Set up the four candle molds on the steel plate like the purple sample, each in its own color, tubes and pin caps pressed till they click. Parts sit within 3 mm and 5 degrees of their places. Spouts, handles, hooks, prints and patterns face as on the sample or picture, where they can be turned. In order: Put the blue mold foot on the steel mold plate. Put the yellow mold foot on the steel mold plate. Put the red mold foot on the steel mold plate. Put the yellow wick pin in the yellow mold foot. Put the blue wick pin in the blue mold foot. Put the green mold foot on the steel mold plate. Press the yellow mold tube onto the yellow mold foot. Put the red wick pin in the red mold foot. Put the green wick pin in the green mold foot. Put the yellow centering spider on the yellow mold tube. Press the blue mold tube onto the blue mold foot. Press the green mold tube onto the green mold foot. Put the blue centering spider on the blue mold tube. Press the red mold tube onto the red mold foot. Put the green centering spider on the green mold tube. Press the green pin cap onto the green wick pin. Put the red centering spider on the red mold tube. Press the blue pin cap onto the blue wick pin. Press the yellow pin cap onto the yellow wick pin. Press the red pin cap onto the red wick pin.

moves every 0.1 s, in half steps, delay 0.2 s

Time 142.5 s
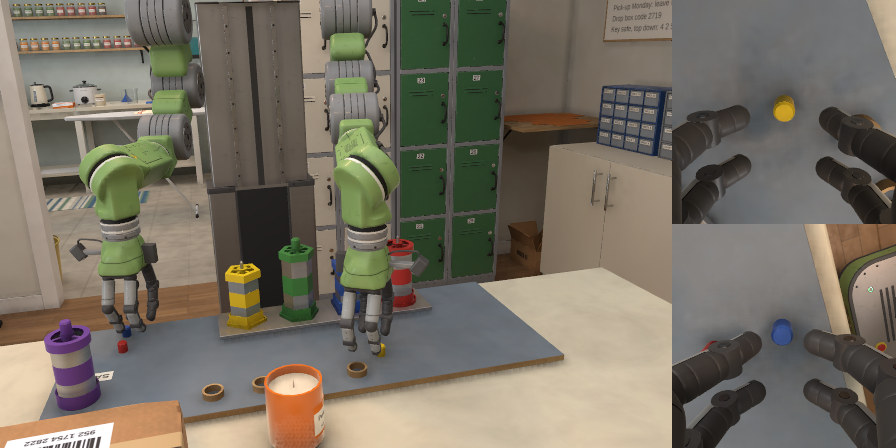C517 R407610469501600500506499600026t518479647i518520647m482521647r482479646e406543546 L506610449500600500469500405039t519527647i518472647m482472647r482528647e503534525

R500506503 L500506503t500499500i500502500m500502500r500498500
Lt500494499i500508498m500508498r500492498
Lt499500500i500501500m500501500r500499500
Lt500496499i500506498m500506498r500495499
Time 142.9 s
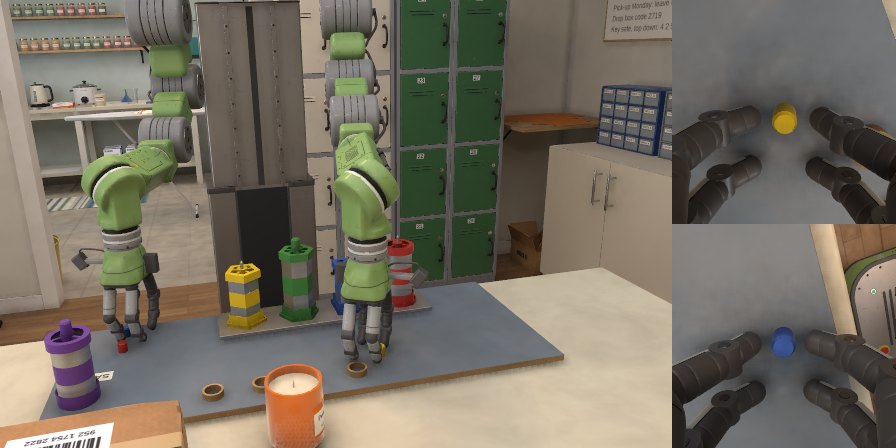C517 R407613469500600500506500600026t518479647i518520647m482521647r482479646e406545546 L506613449500600500469500405029t519523646i518478646m482477647r482523646e503535524

Ri500501500 Lt500501501i500497501m500498501r500502501
hold
L500496503m500497501
hold
Lt500501500
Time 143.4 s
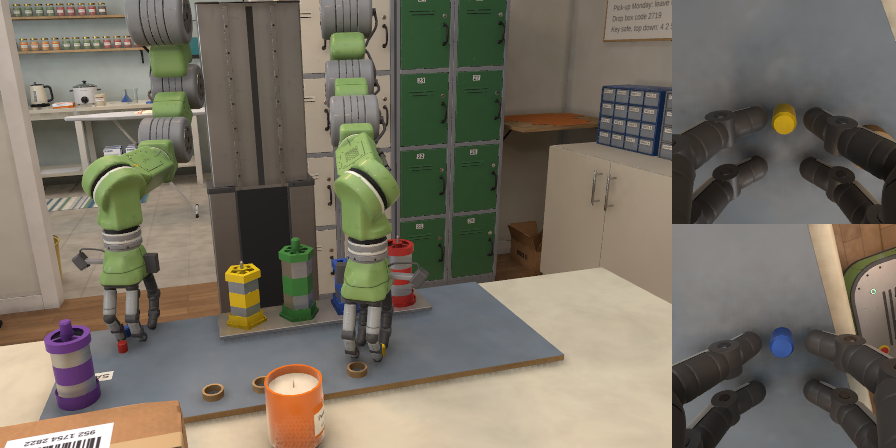C517 R407613469500600500506500600026t518479647i518521647m482521647r482479646e406545547 L506613449500600500469500405022t519519646i518482646m482482646r482519646e503535524

L500498503
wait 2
R502498501500498500500t500506500i500495500m500495500r500505500 Lt500495500i500504500m500505500r500496500
L500498503500498500500
R499500502500498500500t500506500i500495500m500495500r500505500 Lt500495500i500505500m500505500r500496500
R500500503t500506500i500495500m500495500r500505500 Lt500495500i500505500m500505500r500496500
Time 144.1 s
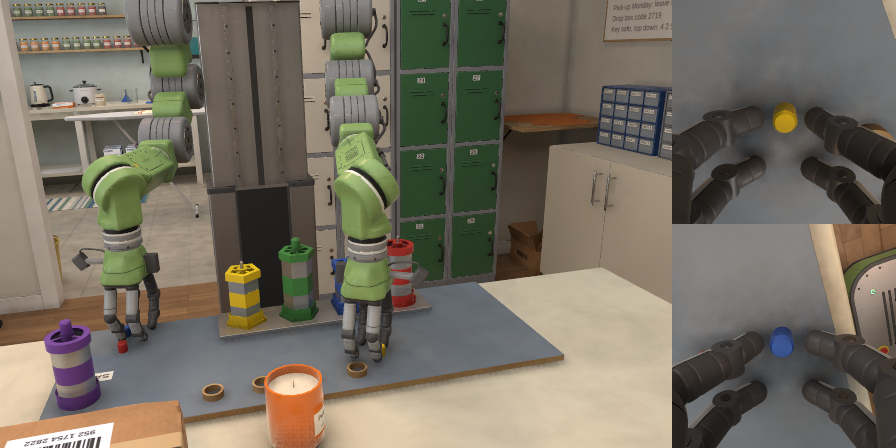C517 R407613469500600500506500600024t518480647i518520647m482520647r482480647e406545546 L506613449500600500469500405024t519520647i518480646m482480646r482520646e503535525

Rt500506500i500495500m500495500r500505500 Lt500495500i500505500m500505500r500496500
Rt500503500i500498500m500495500r500505500 Lt500495500i500505500m500505500r500496500
R500500503t500500499i500500499m500495500r500505500 Lt500500499i500500499m500505500r500496500
Rm500495500r500505500 Lt500501499i500500499m500505500r500496500
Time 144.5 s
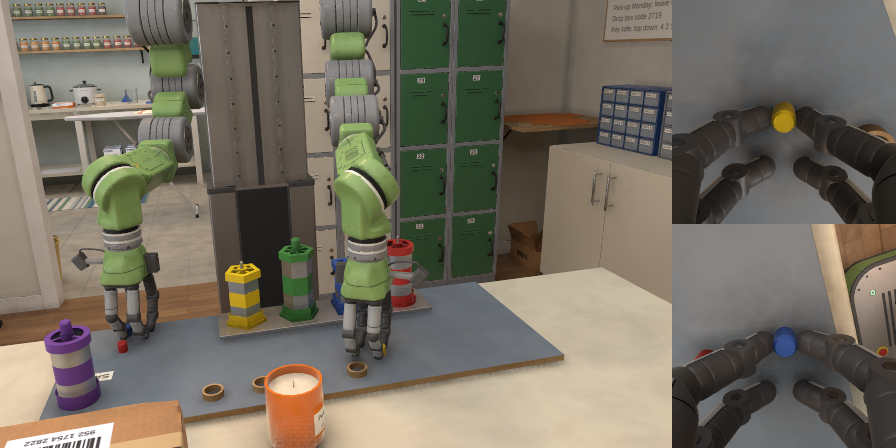C517 R407613469500600500505500600012t518488647i518515647m482513647r482487647e406544546 L506613449500600500470500405012t519513647i518485647m482488647r482514646e503535525

Rm500494500r500505500 Lm500505500r500496500
R502496501m500495500r500505500 L503494503m500505500r500496500
R503480503500502500500t500505499i500494498m500496498r500504498 L508474506r500496500
R509460502t500508497i500488496m500490494r500510494 L515452513500502500500r500495500
